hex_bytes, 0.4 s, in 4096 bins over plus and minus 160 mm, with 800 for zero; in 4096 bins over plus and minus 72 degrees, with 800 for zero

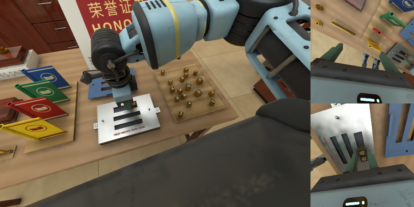R -101 368 232, -1 100 1, -29 -1 96, 29. L -436 186 103, 0 100 0, 85 0 53, 110. Base. Head -20 58. Camera 419, 0 85 53, 100 0 0

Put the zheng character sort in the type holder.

51184178C7FD804672BD9800800800800800800000800800800800800
